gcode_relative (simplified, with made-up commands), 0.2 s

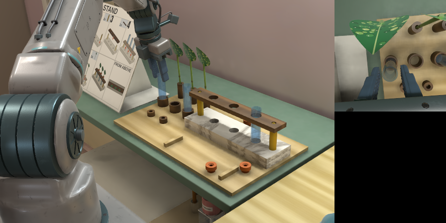R 622 439 110, 21 0 -98, -2 -100 0, 33. Camera -136 -553 624, 55 70 -45, 77 -64 -7

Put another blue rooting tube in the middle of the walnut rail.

G91 G1 X0.0 Y0.3 Z-0.3 A0.0 B0.0 C0.0 S25.8
